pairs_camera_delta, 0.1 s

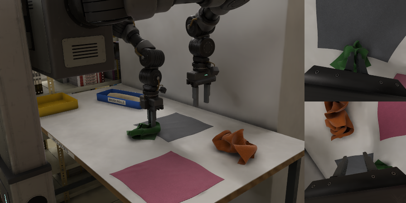R 189 -1 1155, 4 96 29, -80 20 -56, 47. L -1 95 1315, 3 96 29, 60 21 -77, 9. Base. Camera 514, -4 -96 -29

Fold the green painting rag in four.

L: position x=+0 y=-2 z=-1 grip=+17 | base forward=+0 left=+0 turn_left=+0.0
